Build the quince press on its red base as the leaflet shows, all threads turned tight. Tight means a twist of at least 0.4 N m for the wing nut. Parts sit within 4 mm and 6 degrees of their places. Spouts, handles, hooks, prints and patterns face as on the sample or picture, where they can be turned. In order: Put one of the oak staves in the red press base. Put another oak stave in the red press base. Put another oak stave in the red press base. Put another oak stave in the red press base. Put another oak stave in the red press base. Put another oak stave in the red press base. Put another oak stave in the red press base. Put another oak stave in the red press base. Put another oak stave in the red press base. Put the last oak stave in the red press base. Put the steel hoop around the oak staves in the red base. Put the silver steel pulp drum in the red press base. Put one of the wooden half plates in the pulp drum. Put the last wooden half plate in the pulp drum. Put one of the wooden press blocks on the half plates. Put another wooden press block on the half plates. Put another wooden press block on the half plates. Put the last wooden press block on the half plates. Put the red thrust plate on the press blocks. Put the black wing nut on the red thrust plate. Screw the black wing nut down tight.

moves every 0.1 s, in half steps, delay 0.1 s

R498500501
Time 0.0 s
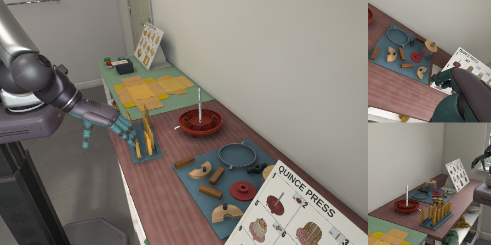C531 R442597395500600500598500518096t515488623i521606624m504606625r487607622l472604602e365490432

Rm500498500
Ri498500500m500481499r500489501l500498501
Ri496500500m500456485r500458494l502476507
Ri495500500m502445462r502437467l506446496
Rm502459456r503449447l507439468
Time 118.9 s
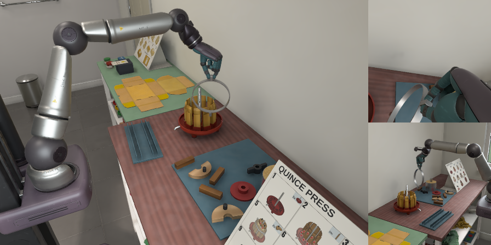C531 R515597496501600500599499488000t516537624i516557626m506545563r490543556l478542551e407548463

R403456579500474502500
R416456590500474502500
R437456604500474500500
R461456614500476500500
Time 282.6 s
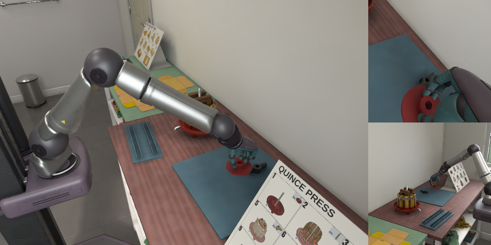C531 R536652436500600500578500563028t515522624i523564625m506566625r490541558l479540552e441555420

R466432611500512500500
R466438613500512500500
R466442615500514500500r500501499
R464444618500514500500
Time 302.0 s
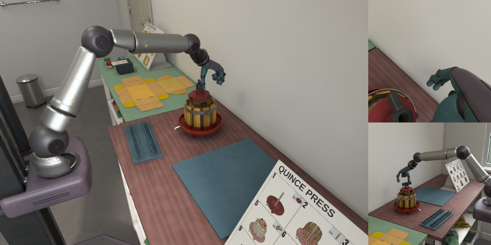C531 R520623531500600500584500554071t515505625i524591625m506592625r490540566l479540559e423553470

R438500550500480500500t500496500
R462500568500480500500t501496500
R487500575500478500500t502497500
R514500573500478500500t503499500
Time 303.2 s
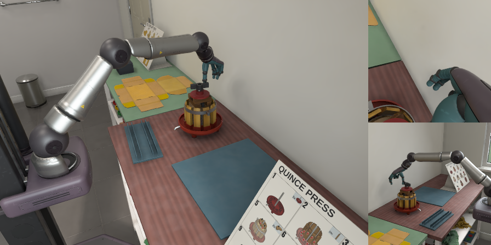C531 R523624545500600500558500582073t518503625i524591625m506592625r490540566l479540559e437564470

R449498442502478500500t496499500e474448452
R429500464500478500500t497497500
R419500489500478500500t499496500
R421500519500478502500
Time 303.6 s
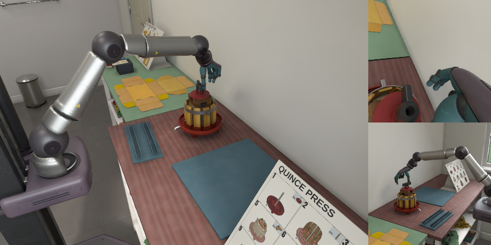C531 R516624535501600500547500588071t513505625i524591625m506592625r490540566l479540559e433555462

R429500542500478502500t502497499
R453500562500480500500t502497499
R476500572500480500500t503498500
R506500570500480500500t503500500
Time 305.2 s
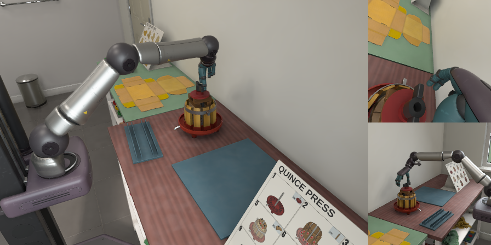C531 R512625537501600500498500600073t513504625i524591625m506592625r490540566l479540559e443564459

R427500533500478500500t502498499
R447498555502478500500t503499500
R470498567504478498500t504501501
R498498566504480498500
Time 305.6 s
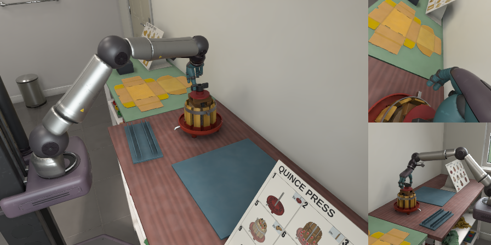C531 R499625541501600500485500599077t513500624i524591625m506592625r490540566l479540559e439559459

R523500560504480496500t502503501
R546500540504480496500
R560500517504478496500t499504500
R561500483501478494500t498503500
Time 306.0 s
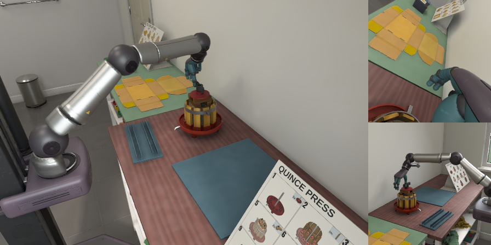C531 R502625552503600502473499596077t518500625i524591625m506592625r490540566l479540559e445571467

R554500457501478494500t497502500
R534498435503480494500
R513500423504480496500t497499500
R487498425504480496500
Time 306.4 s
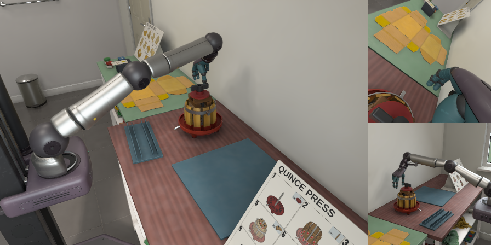C531 R511625548506600504461499592072t516505625i524591625m506592625r490540566l479540559e451584471

R466500437502478496500t499497499
R456500454501478494500
R457500468501480494500t501504500i500493500m500494500
R474500478502486496500t502502500i500498500m500499500
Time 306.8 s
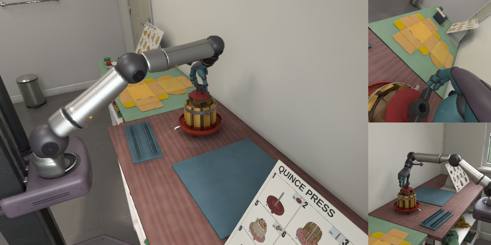C531 R508626537508599506449499586073t513503624i524591625m506592625r490540566l479540559e449572460

R489498485t502508500i499496500m500497500r500500499
Rt502513500i499495500m500495500r500500497l500500497
R500498496t502515500i499493500m500493500
Rr500500497
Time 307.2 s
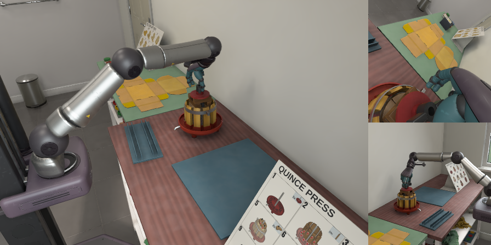C531 R505626534509599507444499583063t514509624i523586625m506588625r490540565l479540558e448569457

Rt502514499i500492500m500492499r500500497l501501498
Rt502513498i500492499m500492499l501501498
Rt501497500i501500500m500499500r500500502l500500502
Rt500494500l500500503
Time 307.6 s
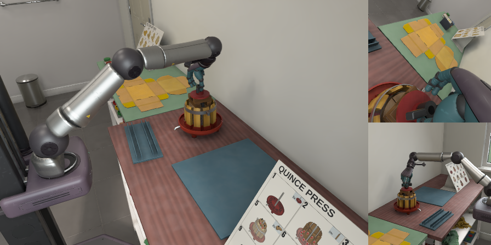C531 R506626534509599507444499583044t515518624i523576625m506578624r490540561l479540555e448569457

Rt500493500r500499503
R500498496t500496500r500500502l500500502
R503500494t500499500r500500502
R507500491t500501500l500499501
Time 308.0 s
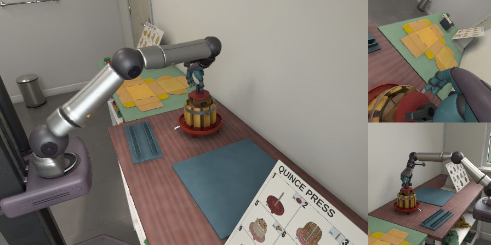C531 R505626534509599507444499583053t515512624i524579625m506580625r490539564l479540558e448569458

R507500491t500502500
R507498491
R505498492
R505498492500504500500
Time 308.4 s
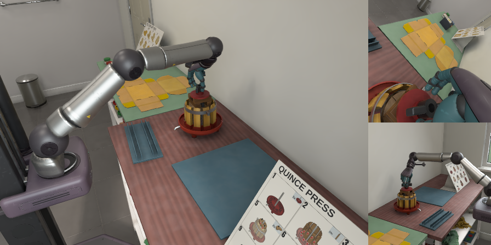C531 R507626533509599507444499583052t515513624i524580625m506580625r490540566l479539559e449570457

R503498494498512504500
R502498498499524506500
R500498500497538510500
R498496500497540510500e480472498
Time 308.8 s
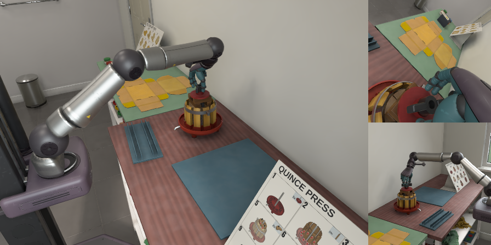C531 R508626533508600506449499586051t515513624i524580625m506580625r490540566l479539559e449569457

R498496498497536508500
R498496498498524504500
R498500498498514502500
hold
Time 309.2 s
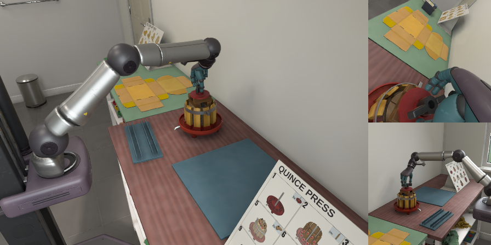C531 R507626533504600503469498595051t515513624i524580625m506580625r490540566l479539559e445565456

R500498498
hold
hold
R498498498500508500500
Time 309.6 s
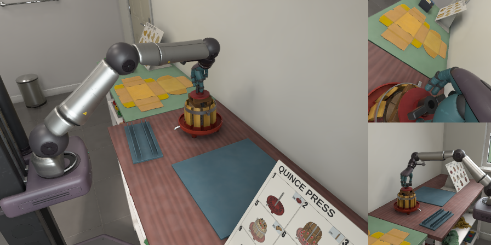C531 R507626533503600502471499596051t515513624i524580625m506580625r490540566l479539559e445564456

R498498498500520502500
R498498500498538504500
R500498500498554504500
R500498502498566504500
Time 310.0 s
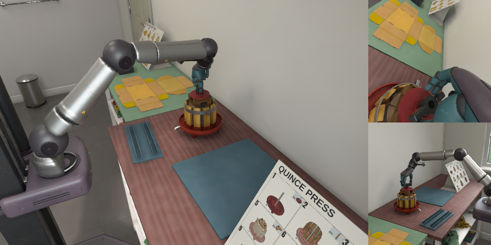C531 R507626533502600501485499599051t515513624i524580625m506580625r490540566l479539559e443562456

R500496500498574504500
R500496500500578502500m500499501
R500496500500578500500
R500498500500578498500
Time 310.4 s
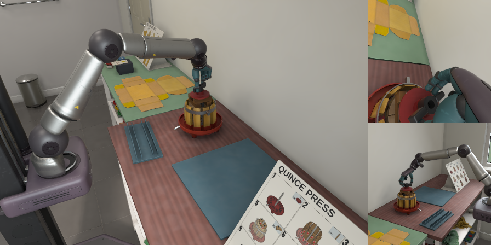C531 R508626534500600500528500596052t514513624i524580625m506580625r490540566l479539559e434554457

R500498500500578500500m500499500
R500498500500580500500
R500498500500578500500t502501500
R502498500500576498500t503502500
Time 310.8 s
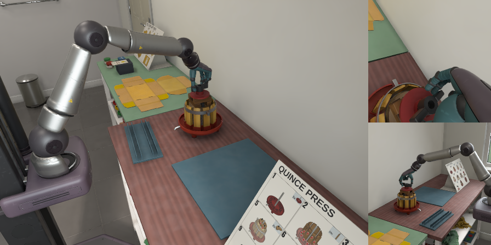C531 R508626534499600500568500573052t512513624i524580625m507581626r490540566l479539559e423548463

R502498498500570498500t505502500
R502496498500556498500t507502501m499497499
R502496496500542500500t509503501m498497499
Rt511503501
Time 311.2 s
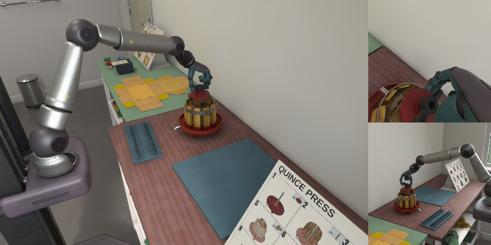C531 R508626534500600500590500543053t509512624i524580625m509582626r490540566l479539559e413549474

R500496496500514500500t512504501m497496499
Rt513504501
Rt509504500i500499500m497497499
Rt507508500i499496500m497495499r500501498l500500499
Rt507513499i499494500m497493499r500500497l501500497
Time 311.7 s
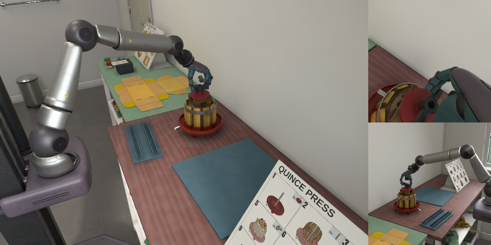C531 R508626534500600500593500538053t509512624i524579625m509582626r490540566l479539559e411550476

R500498496500508500500i500496500
R500498496500514500500t507509500i500499500m497494499r500500497
R502498496500522500500t508507500i500502500m497495499r500500497l500500498
R502498496500532498500t508505500i500503500l500500498
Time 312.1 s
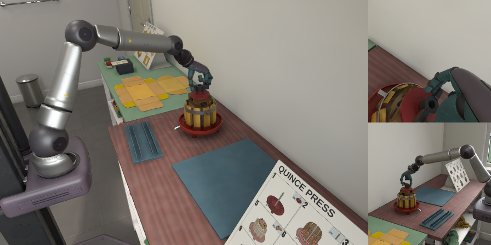C531 R508626535500600500593500536049t507514624i523575625m509582626r491540562l479539556e410550477

R502498496500534498500t509504500m497495499r499501498l500501498
R502498496500532500500t510504501i500502500m496496500r499502500l500501500e479524540
R501498494498524500500t511503501r500501501
Rr500500502l500500502
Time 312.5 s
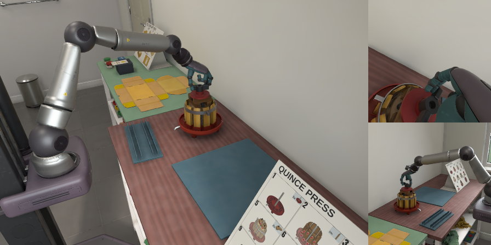C531 R508626535500600501598499522052t503513623i523577625m511583626r490541560l479540554e407552481

Rt512503501i500501500m496497499r500500502l500499502
Rr500500502
Rr500500502l501499501
hold
R499496494500502500500t512504501m496496499
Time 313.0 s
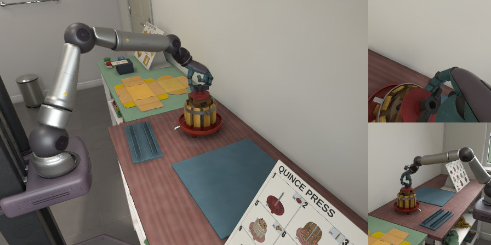C531 R508626535500600500598500518052t503513623i523578625m511583625r490541563l479539557e406553483

R499498492500478500500t512502502i500501500m496497500l500500501
R497496492500452502500t512500502i500503500m497499500r500500502l500500502
R497490494498444500500t510498501i500504500m497500500
R498482496500452500500t507494500i500507500m498504499r500500502
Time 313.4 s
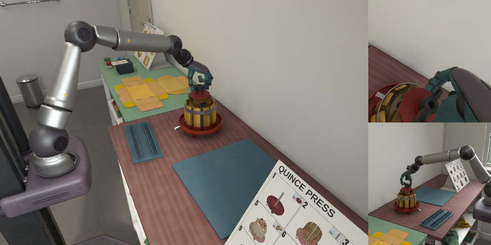C531 R508626534500600500594500535053t511513624i523580625m509582626r490541565l479539559e409551479

R498468498500470498500t504480499i500518500m498518499l500500501
R496454498t501483500i500515500m498519499
R496436498500498500500t500489500i500511500m499512500
R494418497500506500500m499502500
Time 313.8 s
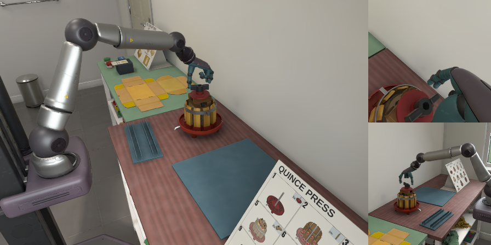C531 R508620534500600500586500551088t515495624i523597626m506600625r490541566l479539560e413548472

R479404490500512500500
R460400481500516500500
R439416473500518500500
R425438468500516500500
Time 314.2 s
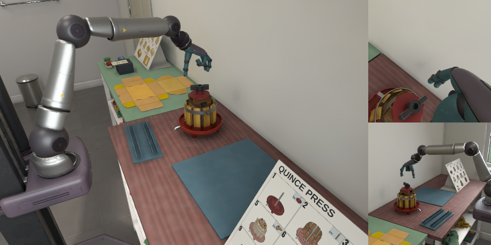C531 R504605533500600500590500544090t515494624i524599626m506599625r490541566l479539560e408545469

R431464470500514500500
R446480475
R468492483
R485496491500502502500
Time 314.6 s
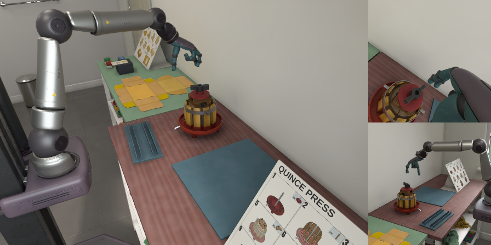C531 R493598528501600500593499538090t515494624i524599626m506599625r490541566l479539560e397539463

hold
hold
hold
hold
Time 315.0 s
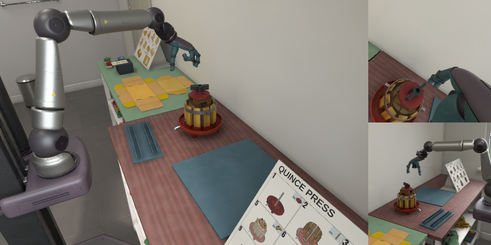C531 R492598528500600500593500537090t515494624i524599626m506599625r490541566l479539560e396539462

hold
hold
hold
hold
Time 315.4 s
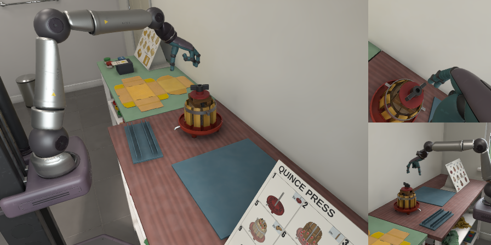C531 R492598528500600500593500537090t515494624i524599626m506599625r490541566l479539560e396539462

hold
hold
hold
hold
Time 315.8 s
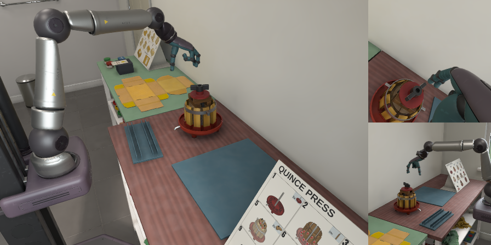C531 R492598528500600500593500537090t515494624i524599626m506599625r490541566l479539560e396539462

done
